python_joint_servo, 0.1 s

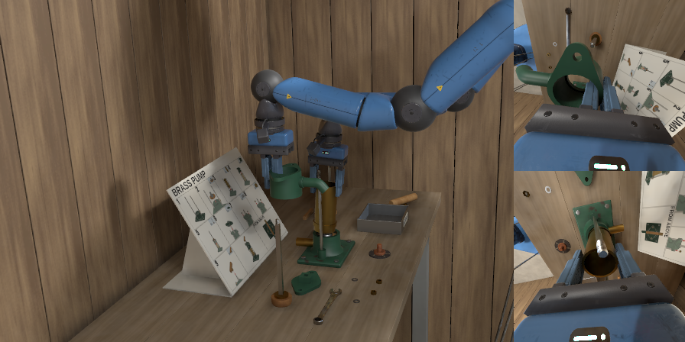R joints -24 32 62 -2 -90 114, 597 11 970, 8 1 -100, 100 0 8, 58. L joints 4 39 67 0 -106 -94, 653 255 1060, 0 0 -100, 100 0 0, 11. Torso joints 830. Base. Camera 141 1584 1497, 37 -89 -27, -93 -37 -6
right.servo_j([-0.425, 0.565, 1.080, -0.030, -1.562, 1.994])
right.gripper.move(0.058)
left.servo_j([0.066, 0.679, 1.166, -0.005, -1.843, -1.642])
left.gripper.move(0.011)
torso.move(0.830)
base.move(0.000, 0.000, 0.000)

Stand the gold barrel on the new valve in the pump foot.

right.servo_j([-0.427, 0.561, 1.082, -0.037, -1.564, 1.995])
right.gripper.move(0.048)
left.servo_j([0.065, 0.681, 1.171, -0.006, -1.860, -1.641])
left.gripper.move(0.000)
